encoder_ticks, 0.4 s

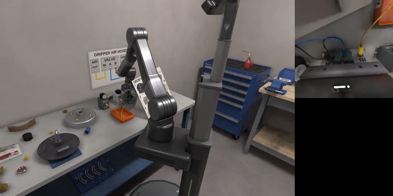R joints 40 50 83 8 41 162, 445 -385 911, 13 1 -99, 47 88 7, 13. Torso joints 527. Base. Camera -117 801 1568, 28 -85 -45, -94 -33 4
2506,2613,2997,2137,2519,3894,13,527,0,0,2048

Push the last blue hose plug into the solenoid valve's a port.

2507,2613,2999,2136,2521,3894,30,527,0,0,2048
